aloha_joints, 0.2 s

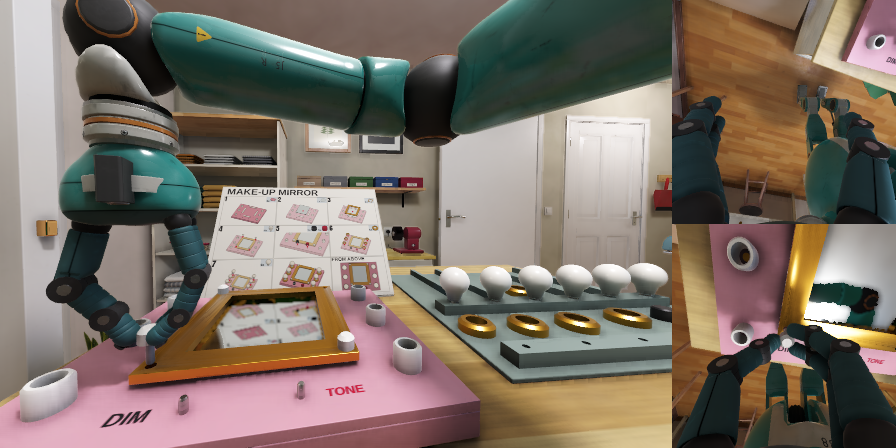R joints 115 30 -73 96 -84 92 -1, 420 59 81, -1 -2 -100, 5 -100 2, 6, tips 0 -12 145, 12 11 146, -12 12 146. L joints 28 120 23 127 -52 92 -40, 320 301 218, 0 0 -100, 0 -100 0, 126, tips 0 75 145, 12 -74 147, -12 -74 147. Torso joints 413. Base. Head -20 2. Camera 185 -31 173, 94 -34 -3, -34 -94 0
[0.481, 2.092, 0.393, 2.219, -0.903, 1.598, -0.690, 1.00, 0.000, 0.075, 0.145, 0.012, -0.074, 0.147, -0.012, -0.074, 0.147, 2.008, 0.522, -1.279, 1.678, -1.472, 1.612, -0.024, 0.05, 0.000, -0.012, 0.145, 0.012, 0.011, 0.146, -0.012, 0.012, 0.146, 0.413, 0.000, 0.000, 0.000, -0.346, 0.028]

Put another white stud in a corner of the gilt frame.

[0.481, 2.092, 0.393, 2.219, -0.903, 1.598, -0.690, 1.00, 0.000, 0.075, 0.145, 0.012, -0.074, 0.147, -0.012, -0.074, 0.147, 2.000, 0.520, -1.285, 1.680, -1.481, 1.605, -0.023, 0.00, 0.000, -0.005, 0.142, 0.012, 0.006, 0.144, -0.012, 0.006, 0.143, 0.413, 0.000, 0.000, 0.000, -0.346, 0.029]
